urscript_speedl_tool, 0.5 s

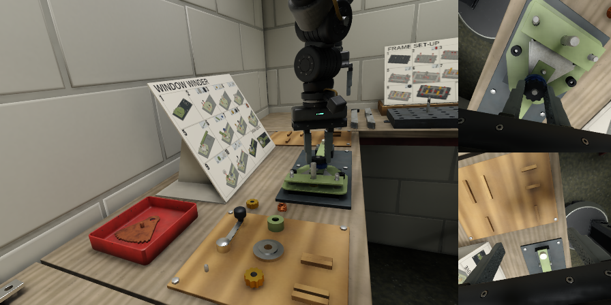R 316 93 850, 0 100 0, 91 0 -42, 100. L 186 208 569, 0 100 0, -99 0 13, 31. Base. Camera 1126, -3 29 96, 99 11 0

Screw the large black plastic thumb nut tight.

speedl(in_tool([0.000, 0.000, 0.000, 0.00, 0.00, 0.00]), a=5) # right
rq_move(23) # right
speedl(in_tool([0.000, -0.001, 0.001, 0.00, 0.00, 2.03]), a=5) # left
rq_move(205) # left
set_base([0.000, 0.000, 0.000])
